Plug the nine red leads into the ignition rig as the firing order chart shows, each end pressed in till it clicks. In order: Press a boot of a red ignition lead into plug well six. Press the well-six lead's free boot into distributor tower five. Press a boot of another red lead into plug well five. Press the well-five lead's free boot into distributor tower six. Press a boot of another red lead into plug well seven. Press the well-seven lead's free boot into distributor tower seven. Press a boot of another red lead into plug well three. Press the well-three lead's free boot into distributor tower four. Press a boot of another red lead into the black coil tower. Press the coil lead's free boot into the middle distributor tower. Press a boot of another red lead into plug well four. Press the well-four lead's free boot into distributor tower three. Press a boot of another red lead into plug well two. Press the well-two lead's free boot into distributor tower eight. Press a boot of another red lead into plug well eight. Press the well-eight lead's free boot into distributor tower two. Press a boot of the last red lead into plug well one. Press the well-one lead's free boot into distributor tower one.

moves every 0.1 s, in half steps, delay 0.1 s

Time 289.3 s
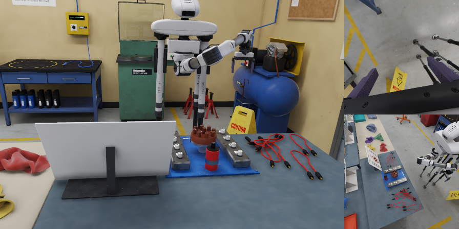C520 R614584689500600500400500498110e555551625

hold
R500494500
R500480500e500482500
R500464500e500464500
R500452500e500452500
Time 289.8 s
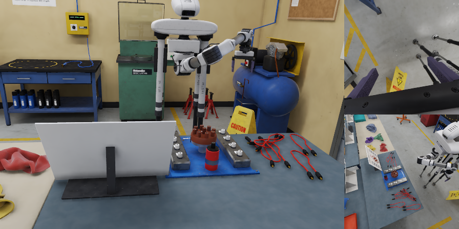C520 R614581689500600500400500498110e555550625

R500454500e500454500
R500462500e500458498
R500478500e500474498
hold
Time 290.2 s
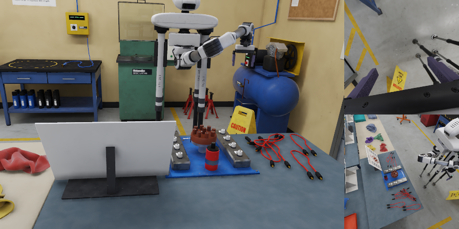C520 R614572689500600500400500498110e555540625

hold
hold
hold
hold
B505498503
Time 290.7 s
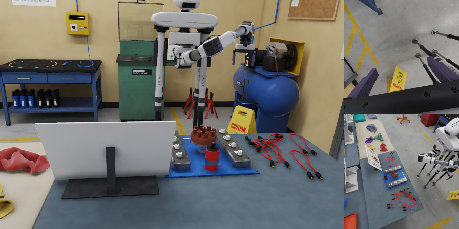C520 R614572689500600500400500498110e555539625

B517494511
B533490521
B545486529
B550485532
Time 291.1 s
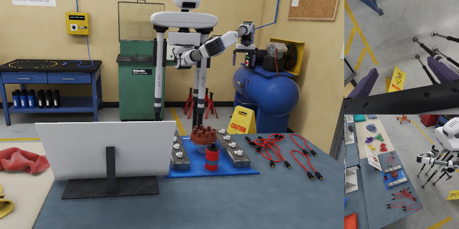C520 R614572685500600500400500494110e557539620

B546486530
B535489523
B519493513
hold
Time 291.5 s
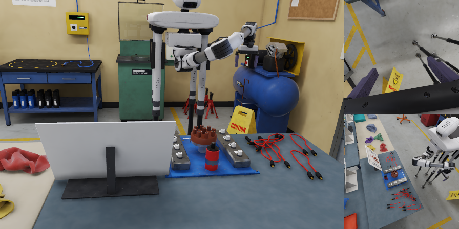C520 R615572674500600501401500487110e564539604

hold
hold
hold
hold
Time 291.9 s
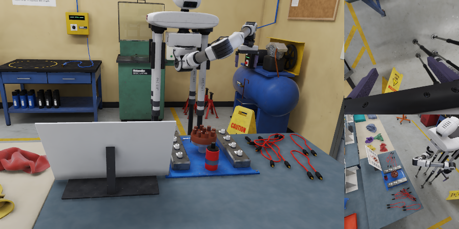C520 R615572675500600500401500486110e564539603

hold
hold
hold
hold
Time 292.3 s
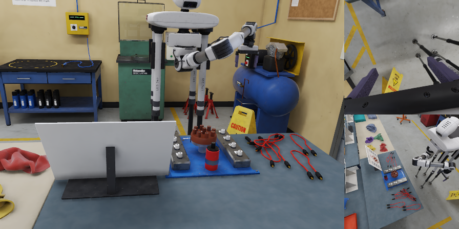C520 R615572674500600500401500486110e564539603

hold
R500500498
R502500496
R501502492502502500500
R503502488504502500500e487502491
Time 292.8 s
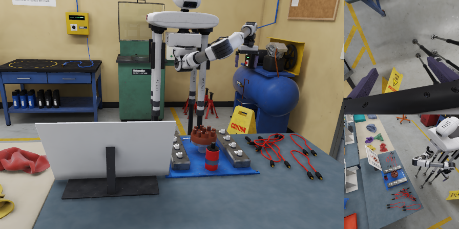C520 R615572674500600500401500486110e564539603

R503502484504502500500e481500489
R505502480504502498500e479500489
R505504478504504498500e477502487
R504504474506504498500e475504486
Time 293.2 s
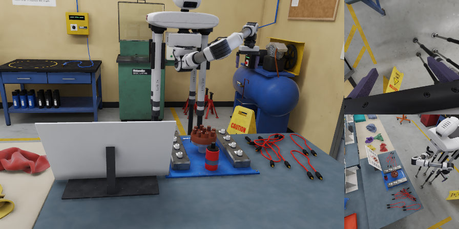C520 R616572671501600503401501488110e561540601

R506504470506504498500e471502484
R506504464506504498500e467504482
R505506462506504498500e465504482
R505506458508506495500e459506481
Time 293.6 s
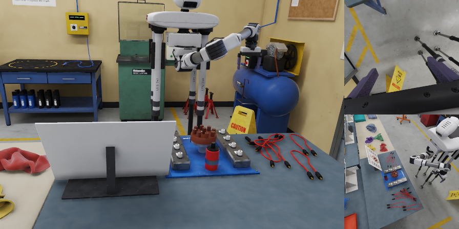C520 R617573663503600507400504491110e553541597

R505504454508506495500e453506479
R503504448508506493500e449506479
R500506444510508493500e445508480
R500506440510508493500e443508482
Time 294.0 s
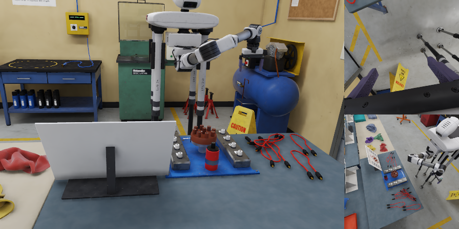C520 R618574655507599512400507495110e546542594

R500506436507508491500e439508484
R498504432507508489500e433504486
R493504426507510489500e427506487
R489504421507510487500e425510489
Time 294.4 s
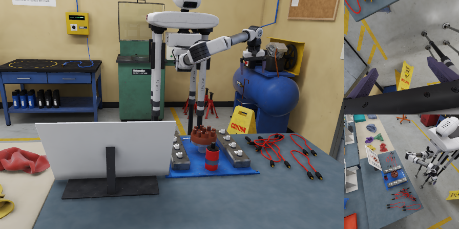C520 R618576642514597518401513502110e533543590

R484506417507512486500e421512493
R482504413507512486500e418508497
R476504409505512486500e416508502
R470504406503514484500e412510506
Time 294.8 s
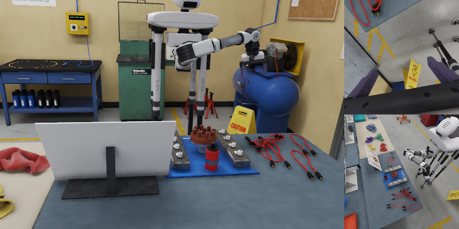C520 R614576622526594522404524512110e512546589

R463504402501514482500e406514510
R457502399501516480500e405508518
R449500397499516480500e401508525
R441500394497516480500e404514528
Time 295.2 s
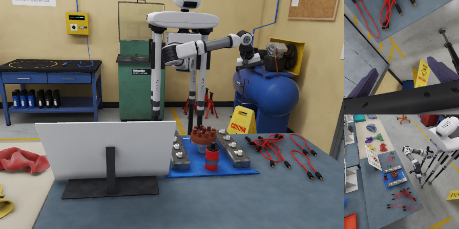C520 R606577601540589519409536522110e492548592

R431500392495518480500e402512537
R421500391491520481500e401512545
R411498394489520479500e401512553
R401498394487522479500e404516558
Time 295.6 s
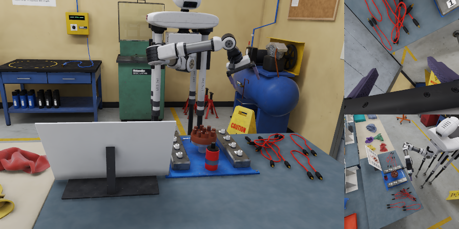C520 R593577582553584511418548530110e477550598

R387498395485522481500e408512566
R375498400483524483500e411512574
R364496407479526483500e415512582
R354496413477526485500e418514590
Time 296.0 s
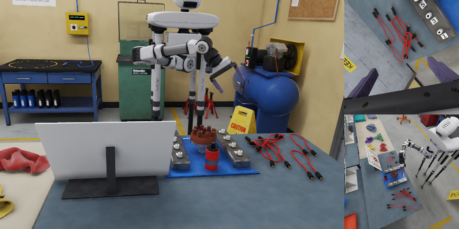C520 R570577560565576493431563536110e458553612

R342496420475528488500e424512597
R333496425475532486500e431514603
R327494429475542480500e439518606
R345490430482552465500e450518599
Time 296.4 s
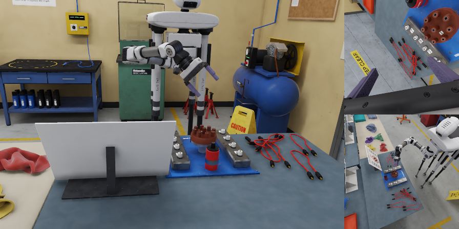C520 R533575541568563463449578537110e439557637

R397484435500560442500e469518570
R458476439523562418500e488506531
R496470442540556405500e498500504
R507466447548548403500
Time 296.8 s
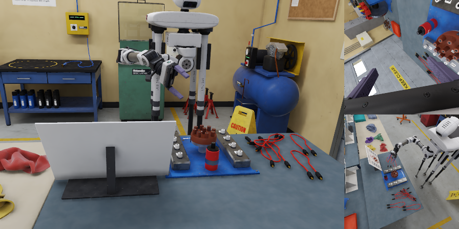C520 R515572529568539438496587549110e435560646

R505466452554542402500
R497470452556540402500
R487472451558538400500
R477476449558538400500
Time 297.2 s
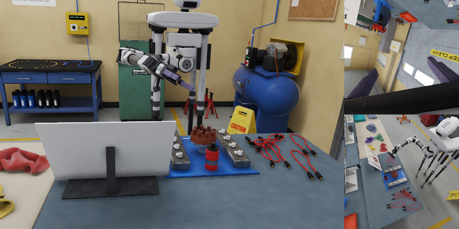C520 R515565519565516426564541565110e436558643

R467480450556538400500
R461486450553538398500
R453494451551538398500e511482483
R447500453549538399500e511480485
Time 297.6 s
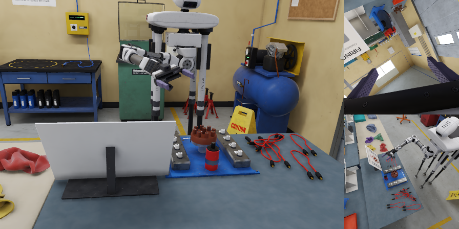C520 R509561508551505414580461545110e438554640

R441506458545540399500e513480483
R437514462541542397500e513478485
R434520466537544399500e515476483
R432526470533546400500e515478483
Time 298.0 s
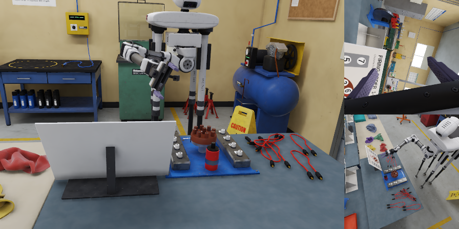C520 R497562499529506404535406505110e441550636

R428532479530548402500e513478487
R431536487526550404500e513480487
R431540493522554406500e515478487
R432546498518556411500e515478487
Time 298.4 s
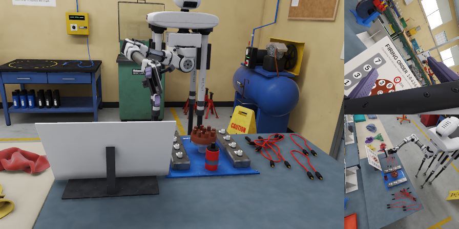C520 R482569494503516401463409484110e443546634

R432548506514558413500e515478487
R437548516511562417500e515478487
R439548524509564421500e515480489
R446548530505566426500e515480489
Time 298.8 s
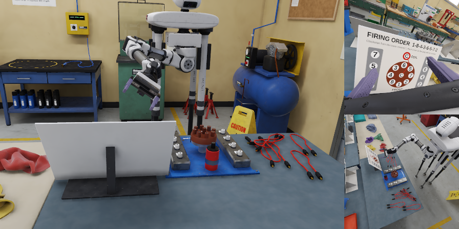C520 R468578496478532408413452504110e446542631

R450548535503566430500e515480489
R455546541500568434500e515480489
R459544547498570440500e515482489
R465542550498572444500e515484489
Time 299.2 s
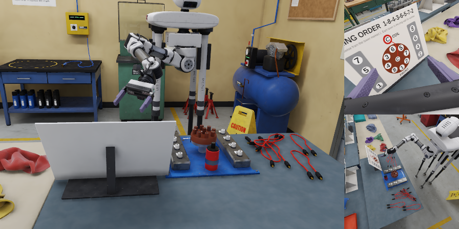C520 R457590504457553426415504552110e449537629

R471538554497574448500e515484489
R476538558497574452500e515488487
R482538561499576454500e513490489
R492536563501578454500e513494487
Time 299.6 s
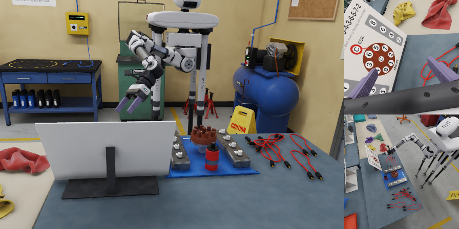C520 R452597514448567447452528583110e452535627

R502536560503576456500e511502483
R515534551509568457500e509510481
R531534538513554457500e505520480
R542530523515538455500e503528478
